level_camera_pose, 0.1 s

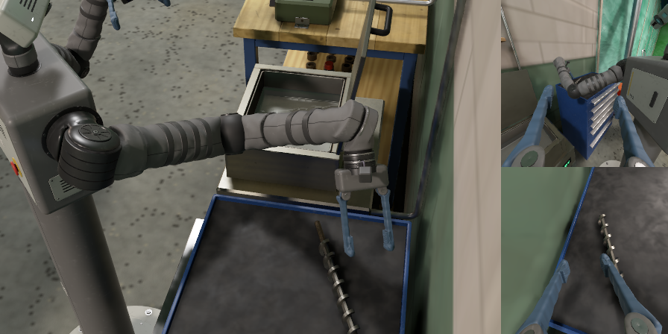R 200 1023 826, 10 77 -63, -99 0 -15, 65. L -305 804 1409, 47 8 -88, -87 17 -46, 124. Camera 2056, -3 69 72, 100 4 0
R550756456510577437401500485065 L424701602547508412413517454124

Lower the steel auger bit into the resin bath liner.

R548756456
